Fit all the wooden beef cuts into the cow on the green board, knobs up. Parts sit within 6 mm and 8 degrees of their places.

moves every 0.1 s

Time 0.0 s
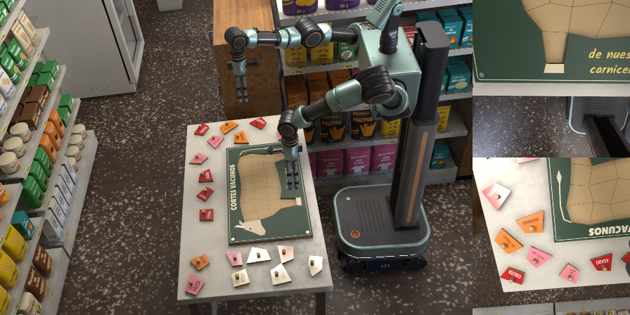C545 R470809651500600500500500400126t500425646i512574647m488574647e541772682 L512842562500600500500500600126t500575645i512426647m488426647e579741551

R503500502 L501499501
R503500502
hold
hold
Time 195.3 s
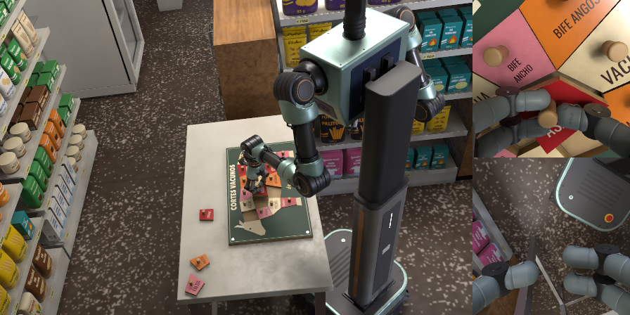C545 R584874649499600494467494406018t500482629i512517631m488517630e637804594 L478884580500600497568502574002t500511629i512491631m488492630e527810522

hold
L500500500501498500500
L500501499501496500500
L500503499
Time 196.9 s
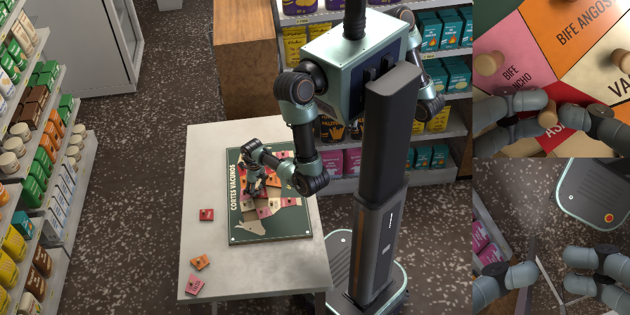C545 R584874649499600494467494406018t500482629i512517631m488517630e637804594 L477888581500600498565502576008t500514629i512488631m488489630e526811522

Lt500502500m500497500
Li500497500m500497500
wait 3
Lm500499500
hold
hold
L500492500t500502500i500498499m500498500
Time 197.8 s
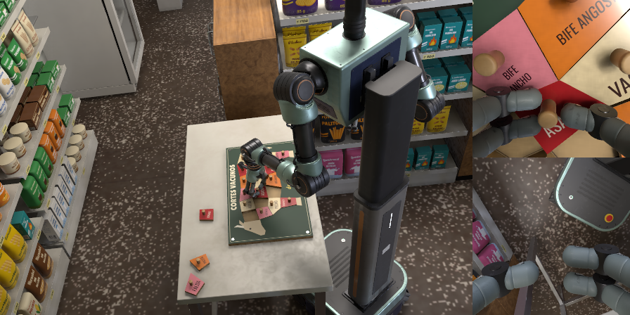C545 R584874649499600494467494406018t500482629i512517631m488517630e637804594 L477888581500600498565501576013t500516629i512485631m488485630e526811522

L500484500m500498500
L499478499i500498500
L496477498
L487484493500499500500
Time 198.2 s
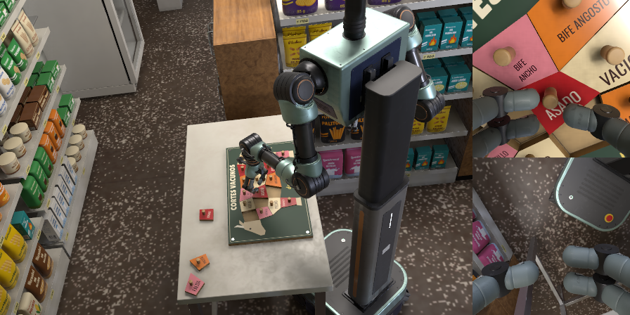C545 R584874649499600494467494406018t500482629i512517631m488517630e637804594 L476880580500600498565502576017t500518629i512483630m488484630e525810520

L476493488
L463498483
L454500480501500500500
L451500477
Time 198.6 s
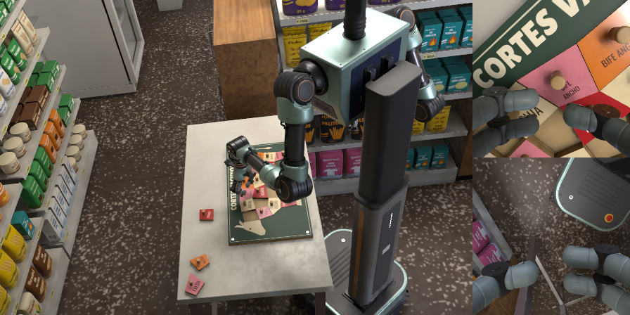C545 R584874649499600494467494406018t500482629i512517631m488517630e637804594 L462879575500600498564501576017t500518629i512483631m488483630e509807512

L451499477501500500500
L451499477
L453499478
L453499478501499500500
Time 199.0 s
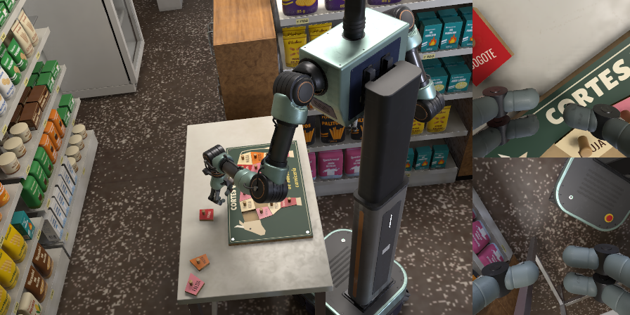C545 R584874649499600494467494406018t500482629i512517631m488517630e637804594 L441879566500600499564500577017t500518629i512483631m488483630e490800507

L454500479
L461502482
L471504486500500501500
L484504492
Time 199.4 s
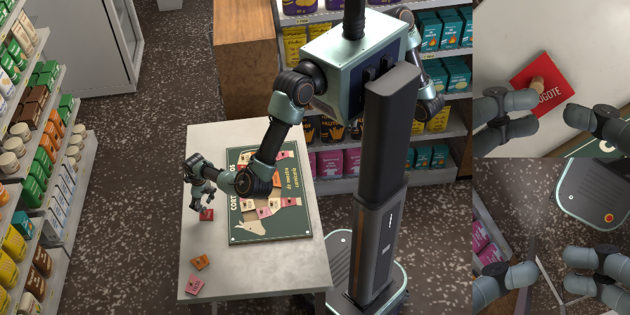C545 R584874649499600494467494406018t500482629i512517631m488517630e637804594 L424880559501600500564499577017t500518629i512483631m488483630e480796509

L494504497
hold
hold
hold
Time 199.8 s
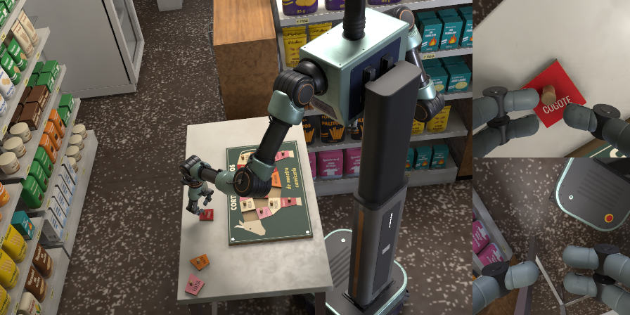C545 R584874649499600494467494406018t500482629i512517631m488517630e637804594 L422881558500600500564500577017t500518629i512483631m488483630e479796510

hold
hold
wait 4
L502505499
L503511499t500499500
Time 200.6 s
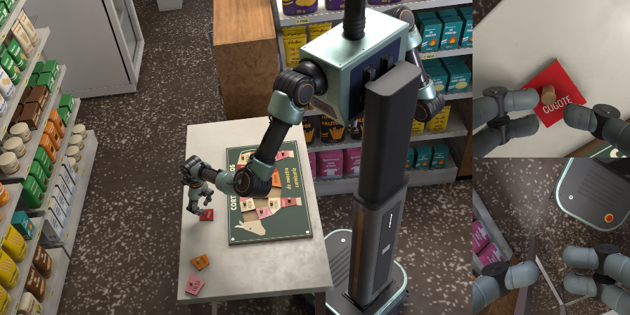C545 R584874649499600494467494406018t500482629i512517631m488517630e637804594 L422882558500600500564500577017t500518629i512483631m488483630e480796510

L503516500t500497499i500502499m500501499
L501516501t500497500i500503500m500503500
L501513500t500499500i500501500m500501500
L500507500t500499500i500501500m500501500
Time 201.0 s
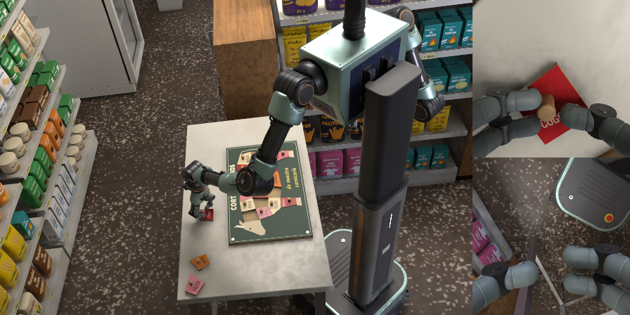C545 R584874649499600494467494406018t500482629i512517631m488517630e637804594 L423889558500600500564500577013t500515629i512485630m488485630e481799514

L501503500t500499500i500502500m500502500
Li500501500m500501500
Li500501500m500501500
hold
Lt500499500i500501500m500501500
Lt500496500i500505500m500504500
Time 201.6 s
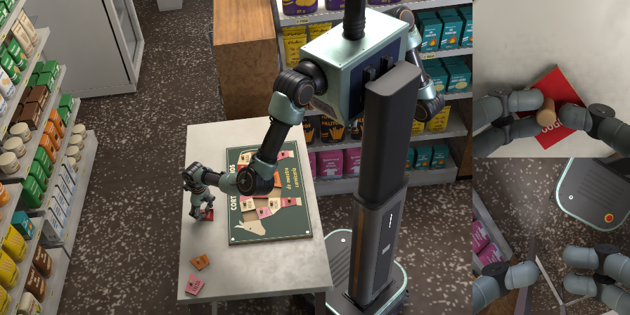C545 R584874649499600494467494406018t500482629i512517631m488517630e637804594 L423890558500600500564500577010t500514629i512486630m488487630e481800515

hold
Lt500496500i500505500m500504500
Lt500499500i500502500m500504500
Lt500502500i500499500m500504500
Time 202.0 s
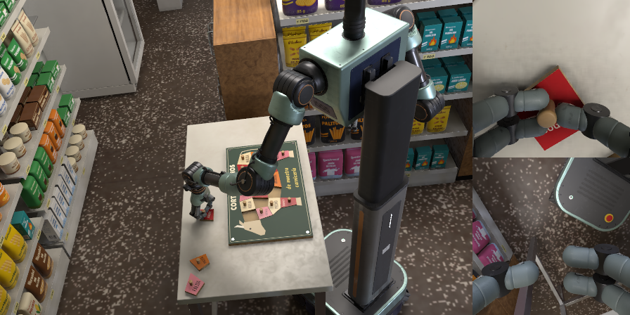C545 R584874649499600494467494406018t500482629i512517631m488517630e637804594 L423890558500600500564500577003t500511629i512490631m488491630e481800515

Lt500501500i500501500m500499500
Lt500498499i500502499m500500499
Lt500498499
L501498500t500498499
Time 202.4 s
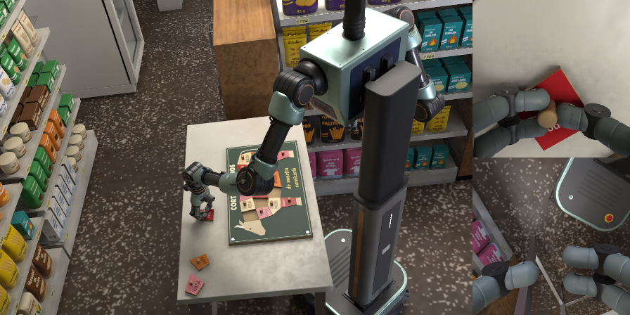C545 R584874649499600494467494406018t500482629i512517631m488517630e637804594 L423890558500600500564500577003t500511629i512490631m488491630e481799515

L501493500
L502485500m500501500
L506476499i500502499
L513472498499498501500
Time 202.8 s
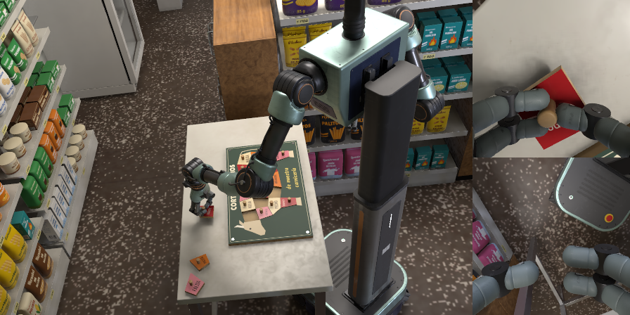C545 R584874649499600494467494406018t500482629i512517631m488517630e637804594 L424883558500600500563500577003t500511629i512491631m488491630e481797511

L527474497498496501500
L541481496497494502500
L551490494496493502500
L554496494495493502500
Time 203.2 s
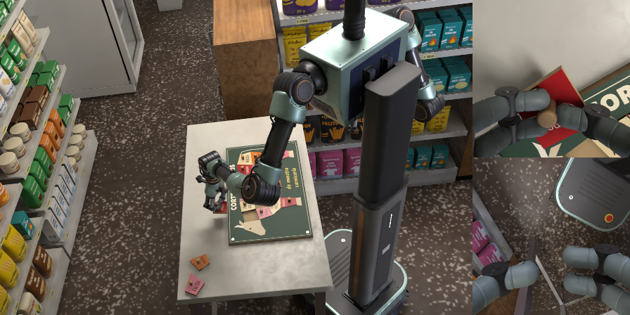C545 R584874649499600494467494406018t500482629i512517631m488517630e637804594 L441876555497600495556506582003t500511629i512491631m488491630e486792499

L556499494495492502500
L554499495496492503500
L549500495496493502500
L541501496497495502500
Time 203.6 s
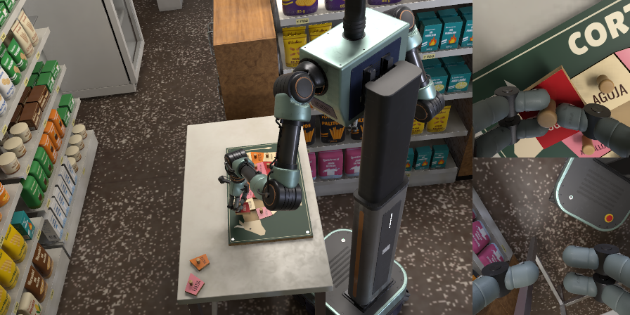C545 R584874649499600494467494406018t500482629i512517631m488517630e637804594 L462876552494599489547513587003t500511629i512491631m488491630e502794493

L527507498498497501500
L513512499499498500500
L504514500
L500512501
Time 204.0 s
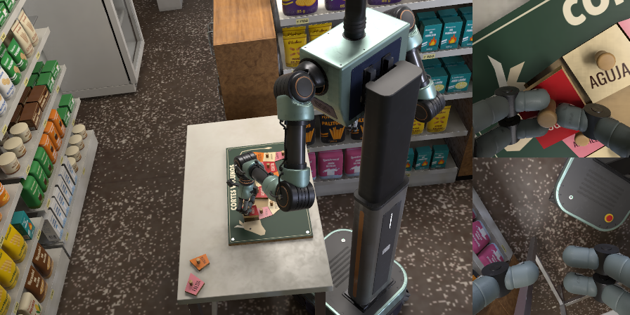C545 R584874649499600494467494406018t500482629i512517631m488517630e637804594 L468881551493599487545514588003t500511629i512491630m488491630e511797495

L500507500
hold
hold
hold
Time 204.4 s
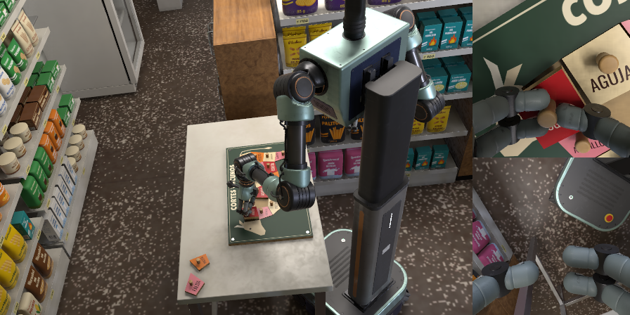C545 R584874649499600494467494406018t500482629i512517631m488517630e637804594 L467882551493599487545514588003t500511629i512491630m488491630e512798496

hold
hold
hold
L499500500
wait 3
L500502501499497501500
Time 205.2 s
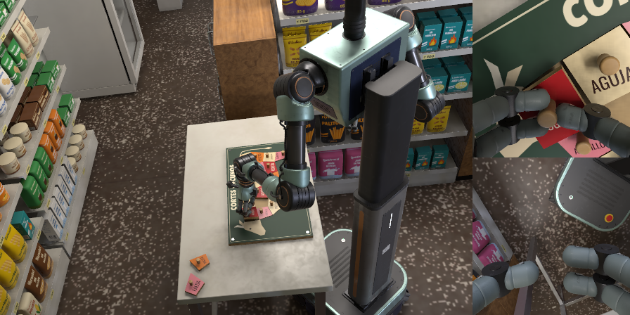C545 R584874649499600494467494406018t500482629i512517631m488517630e637804594 L467883551493599487545514588003t500511629i512491630m488491630e512798496

L499504502498495501500
L500504502498496500500
L500502501
L501501501
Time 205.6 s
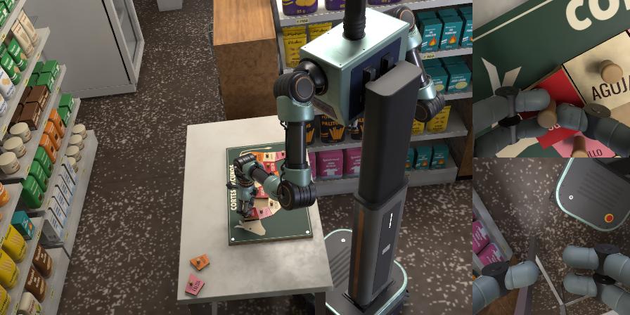C545 R584874649499600494467494406018t500482629i512517631m488517630e637804594 L467884551494599485540517590003t500511629i512491630m488491630e513800499

L501500502
L501501501502500499500
L501503500504500498500
L500504499505500497500
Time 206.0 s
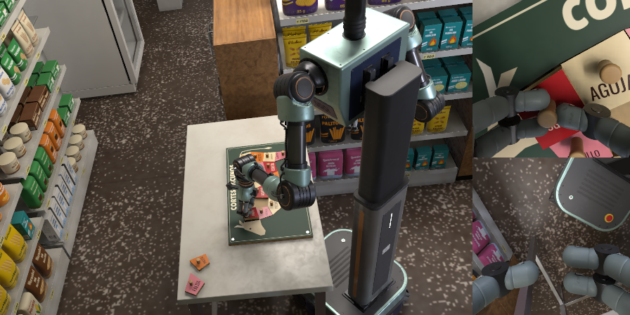C545 R584874649499600494467494406018t500482629i512517631m488517630e637804594 L467885552495599487541514590003t500511629i512491630m488491630e512800498

L500504499505500497500
L500504499505500497500
L500503499505500497500
L500503499
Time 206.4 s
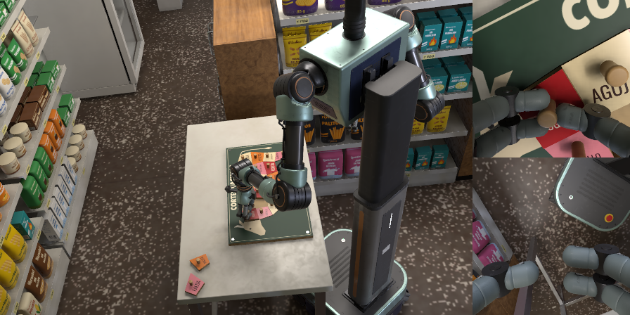C545 R584874649499600494467494406018t500482629i512517631m488517630e637804594 L467887552500600494541505591003t500511629i512491630m488491630e509797495

L500503499t500499500
Li500501500
Lt500501500i500499500m500499500
Lt500503500i500498500m500498500
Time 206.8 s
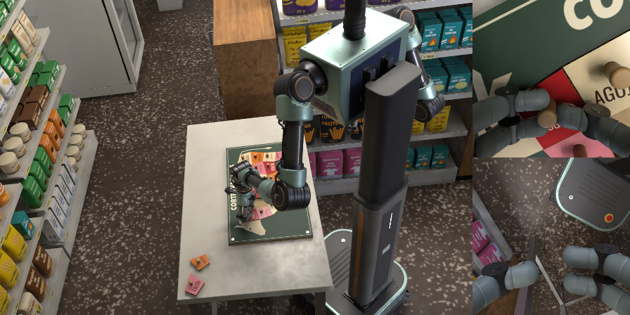C545 R584874649499600494467494406018t500482629i512517631m488517630e637804594 L467888551500600495541505591003t500511629i512490631m488491630e508797495

Lt500504500i500496500m500496500
Lt500504500i500496500m500496500
Lt500502500m500496500
Li500498500
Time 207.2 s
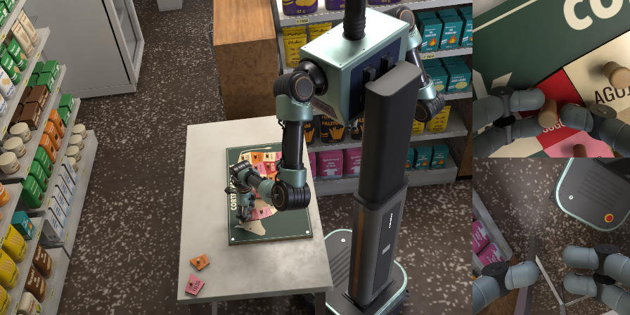C545 R584874649499600494467494406018t500482629i512517631m488517630e637804594 L467888551500600495541505591011t500515629i512487631m488488630e508797495

hold
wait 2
L500492500t500502500i500497500m500497500
L500485500
L499479499i500498500
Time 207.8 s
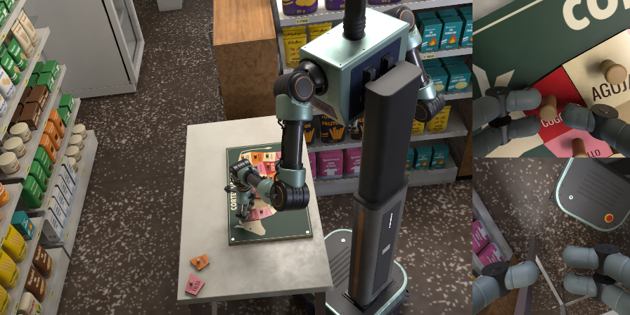C545 R584874649499600494467494406018t500482629i512517631m488517630e637804594 L467885551500600495541504591016t500517629i512484631m488484630e507795494

L497477497
L489483492500499500500
L479493485501497500500
L468498476501496500500
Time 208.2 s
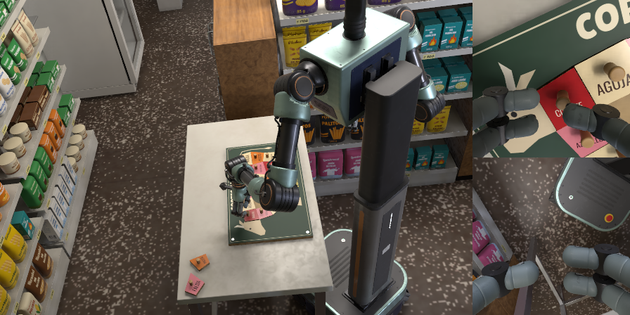C545 R584874649499600494467494406018t500482629i512517631m488517630e637804594 L462879548500600495539504592017t500517629i512483631m488483630e498788488

L462499470501496500500
L460499466501496500500
L462500464501495501500
L464499463501495501500
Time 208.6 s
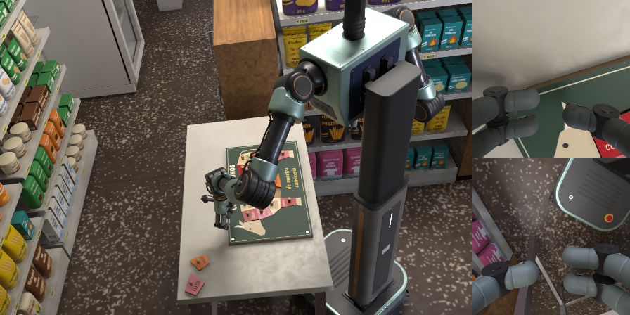C545 R584874649499600494467494406018t500482629i512517631m488517630e637804594 L445879535500600497533503594017t500517629i512483631m488483630e481773484

L466499461501495500500
L468498460501495500500
L469499457501495501500
L471499456501496501500
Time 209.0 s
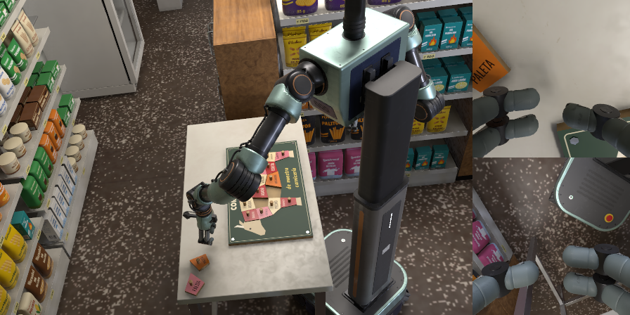C545 R584874649499600494467494406018t500482629i512517631m488517630e637804594 L430879519500600499526501596017t500517629i512483631m488483630e473763484

L475500457501496501500
L481502464501496501500
L487504473501497500500
L494505484500498500500
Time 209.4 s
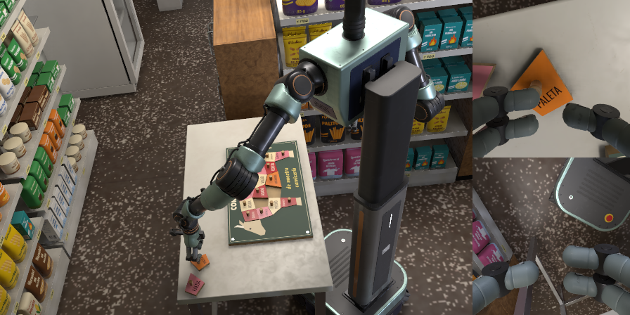C545 R584874649499600494467494406018t500482629i512517631m488517630e637804594 L421880503500600501521499598017t500517629i512483631m488483630e472763485

L498504494
hold
hold
hold
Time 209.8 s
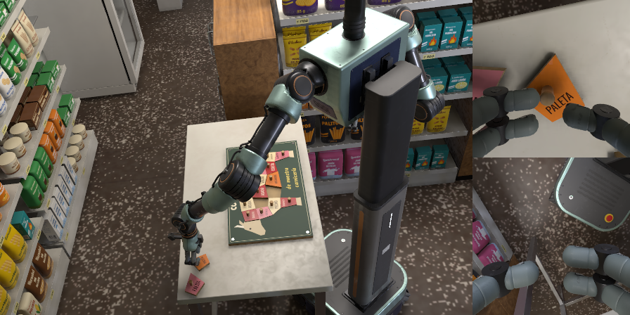C545 R584874649499600494467494406018t500482629i512517631m488517630e637804594 L420881502500600500520500598017t500517629i512483631m488483630e473765485

L501499500
L501500500
L502505499
L502511499t500499500
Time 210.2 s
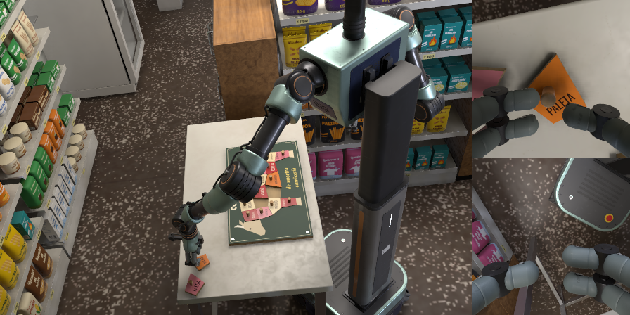C545 R584874649499600494467494406018t500482629i512517631m488517630e637804594 L420883501500600500520500598017t500517629i512483631m488483630e473767486

L502515499t500497499i500502499m500501499
L502516500t500497501i500504500m500503501
L501513501t500499500i500501499m500501500
L501508501t500499500i500501500m500501500
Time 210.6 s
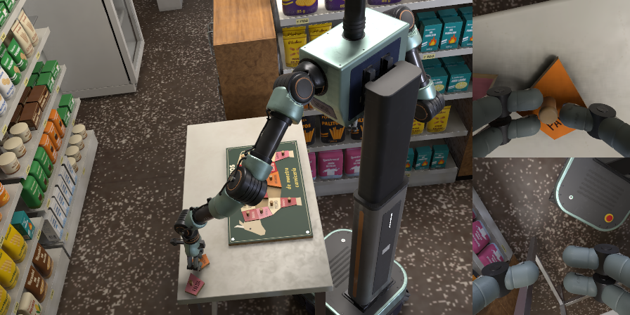C545 R584874649499600494467494406018t500482629i512517631m488517630e637804594 L420889501500600500520500598013t500515629i512485630m488484631e477775489

Lt500501500
Lt500499500i500502500m500501500
hold
Lt500496500i500505500m500504500
Lt500496500m500505500
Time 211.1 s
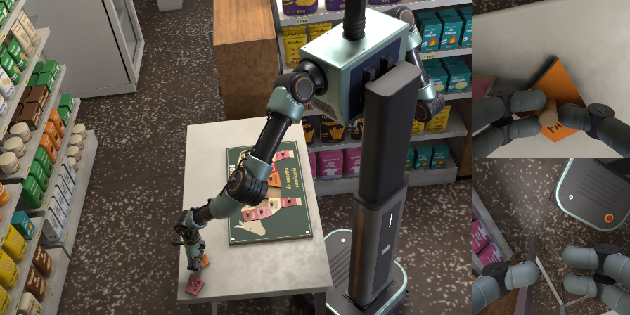C545 R584874649499600494467494406018t500482629i512517631m488517630e637804594 L420890501500600500520500598008t500513629i512488630m488487630e477776489

Lt500496500i500504500
Lt500497500i500505500m500505500
Lt500502500i500499500m500505500
Li500499500m500505500
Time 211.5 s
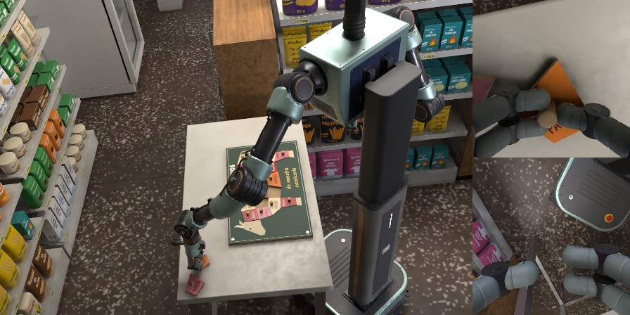C545 R584874649499600494467494406018t500482629i512517631m488517630e637804594 L420890501500600500520500598004t500512630i512490631m488492631e477776489

Lt500499499i500501499m500500499
Lt500497499i500503499m500499499
L500496501
L500489500
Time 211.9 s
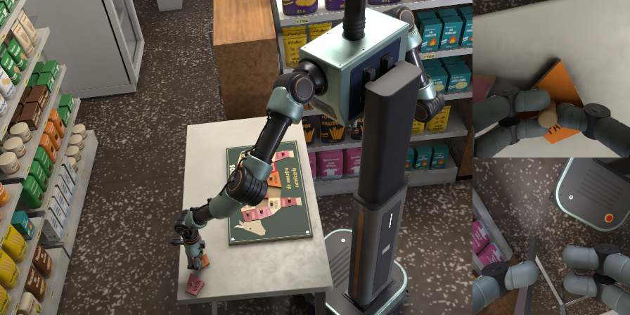C545 R584874649499600494467494406018t500482629i512517631m488517630e637804594 L420889501500600500520500598003t500511629i512491631m488491630e477776489

L501481502m500501499
L503473507500501500500
L508472517499503499500
L514477530499506499500
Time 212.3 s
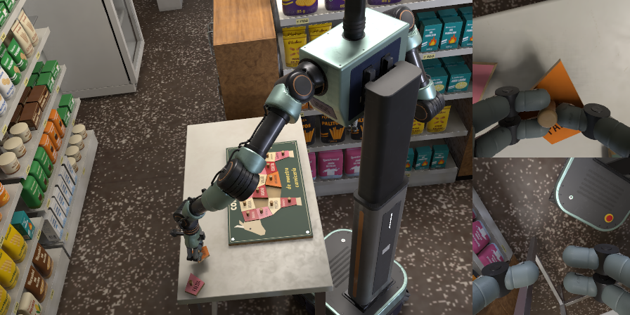C545 R584874649499600494467494406018t500482629i512517631m488517630e637804594 L422879506500600499523501597003t500511629i512491631m488492629e472763485

L521485541499507498500
L525493545498508498500
L528498546498509498500
L531499545499509498500
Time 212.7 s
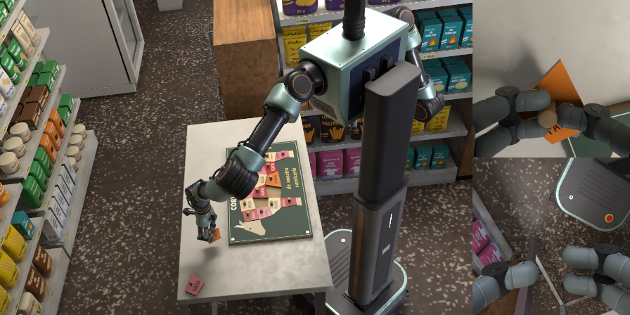C545 R584874649499600494467494406018t500482629i512517631m488517630e637804594 L434877524503600496535503594002t500511629i512491631m488492629e472762485

L534499543499509498500
L535499542499509499500
L536499543499509498500
L536499541498509498500m500500501
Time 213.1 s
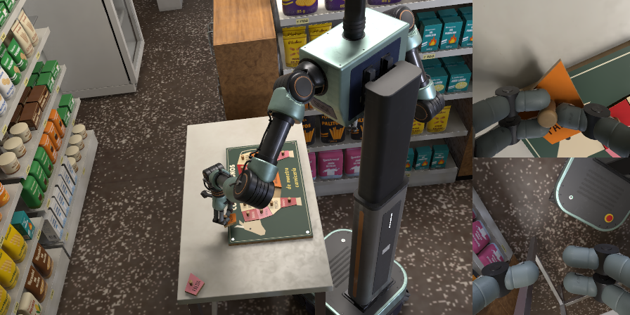C545 R584874649499600494467494406018t500482629i512517631m488517630e637804594 L449877541504600494547503588002t500511629i512491631m488492629e482776486

L537499541498509498500
L539499540499509498500
L539499539499509498500
L540499538498509498500
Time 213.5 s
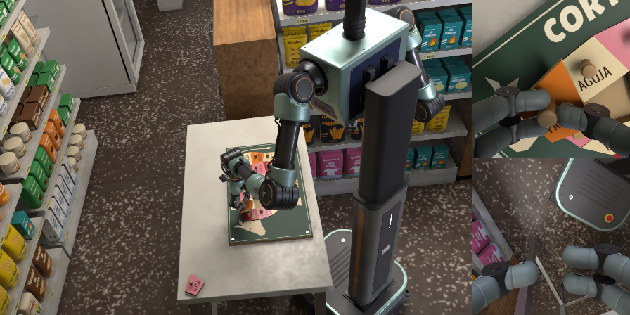C545 R584874649499600494467494406018t500482629i512517631m488517630e637804593 L465876557506599491558504581003t500511629i512491631m488491630e499795495

L538500536498508498500
L533500531499507498500
L523504522499505498500
L513510512
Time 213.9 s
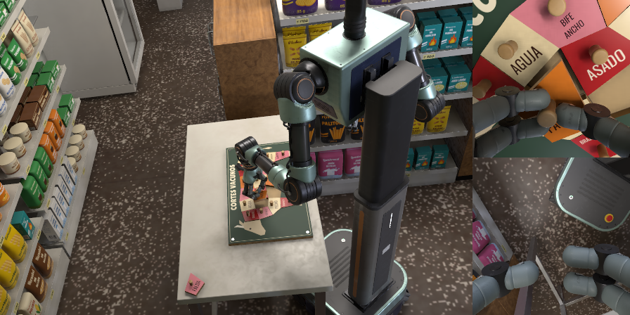C545 R584874649499600494467494406018t500482629i512517631m488517630e637804593 L478878568507599488565504576003t500511629i512491631m488491630e518806510

L506514505500501499500
L502514501
L500509499
L500504499
